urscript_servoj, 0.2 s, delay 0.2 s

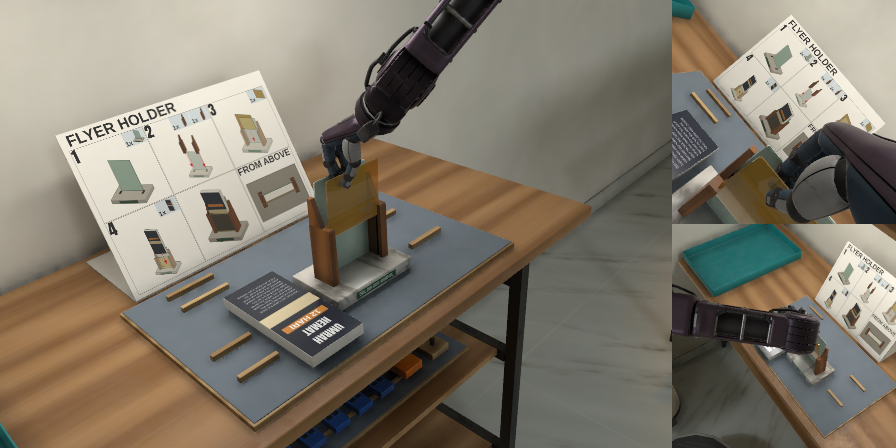R joints 35 80 -79 100 12 -45 103, 397 -463 205, 5 -8 -100, 82 -57 9, 0, tips 13 33 104, 17 45 106, 4 44 104, -11 41 102, -24 41 92. Torso joints 925. Base. Camera 347 431 634, 6 -87 -49, -100 -3 -8
servoj([0.6039, 1.4018, -1.3803, 1.7484, 0.2029, -0.7869, 1.7893])
rq_move(255)
set_thumb([0.013, 0.033, 0.104])
set_index([0.017, 0.045, 0.106])
set_middle([0.004, 0.044, 0.104])
set_ring([-0.011, 0.041, 0.102])
set_little([-0.024, 0.041, 0.092])
set_torso([0.925])
set_base([0.000, 0.000, 0.0000])

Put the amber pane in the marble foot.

servoj([0.4411, 1.2530, -1.3811, 1.6423, -0.2945, -0.9726, 2.1509])
set_thumb([0.014, 0.040, 0.102])
set_index([0.017, 0.038, 0.103])
set_middle([0.003, 0.045, 0.105])
set_ring([-0.010, 0.038, 0.101])
